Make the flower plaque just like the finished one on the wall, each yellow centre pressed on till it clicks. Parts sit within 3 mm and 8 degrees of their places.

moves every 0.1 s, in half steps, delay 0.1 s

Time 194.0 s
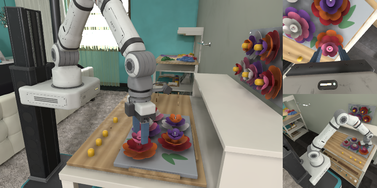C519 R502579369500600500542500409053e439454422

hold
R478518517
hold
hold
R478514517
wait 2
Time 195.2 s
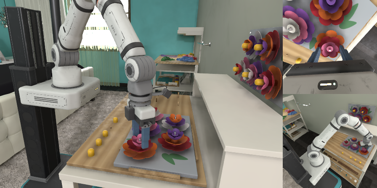C519 R502582369500600500542500409061e440455421

R477508516
R477490516
R473474518505502504500
R462468522505510504500
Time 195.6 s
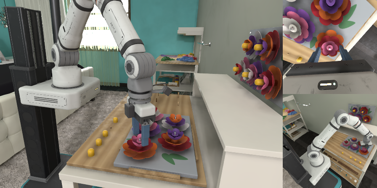C519 R502578369500600500542500409061e439454422

R448476525504520502468
R429488529504528502500
R417498532503534501500
R410502533503536501500
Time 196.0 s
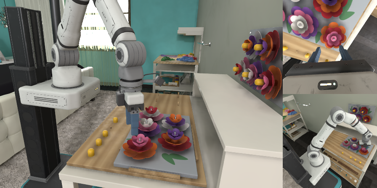C519 R493572372500600499526499404057e433447427

R415504533503536501500
R428504527503534501500
R442504519502534499500
R454506512502536499500
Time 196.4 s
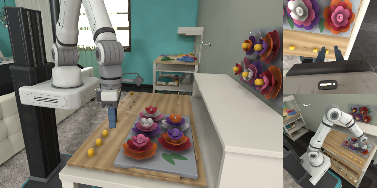C519 R477572379500600499500499400029e425441430

R452516513502530499500
R443538517502518499500
R441552518
R460556511
